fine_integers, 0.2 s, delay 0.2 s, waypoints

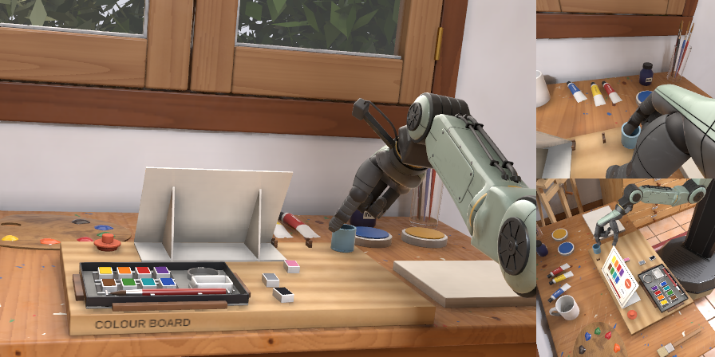R 678 -231 99, 43 32 -85, 59 -81 -1, 34, tips 19 19 149, 20 92 150, 8 53 89, -14 48 80. Base. Camera -205 642 397, 76 -62 -20, -61 -79 9
67764,-23119,9938,-27195,-8798,-7829,3443,1947,1899,14883,1965,9244,15010,760,5260,8928,-1354,4849,7994,0,0,0

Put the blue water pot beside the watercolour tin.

68782,-28974,9918,-27387,-7753,-8766,3311,1947,1999,14883,1961,9242,15007,733,5264,8956,-1354,4855,7987,-10,-13,0
